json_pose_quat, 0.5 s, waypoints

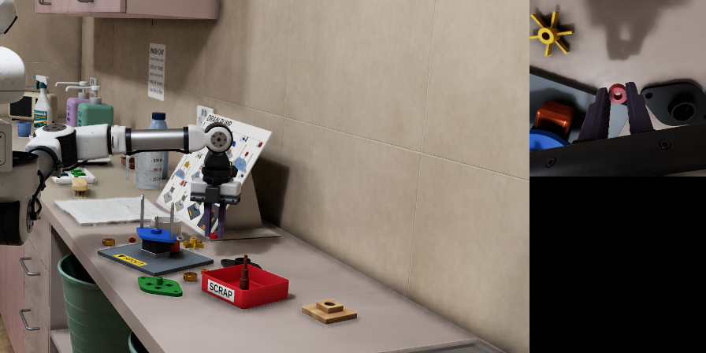R 770 186 976, 1 0 -100, 77 -64 1, 19. Base. Camera -60 -1390 1434, 51 84 -18, 86 -51 6
{"arm": {"position": [0.770, 0.186, 0.976], "rotation": [0.002, 0.904, 0.427, 0.004], "gripper": 0.019}, "base": [0.000, 0.000, 0.000]}

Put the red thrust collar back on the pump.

{"arm": {"position": [0.678, 0.206, 1.034], "rotation": [0.003, 0.904, 0.427, 0.002], "gripper": 0.000}}
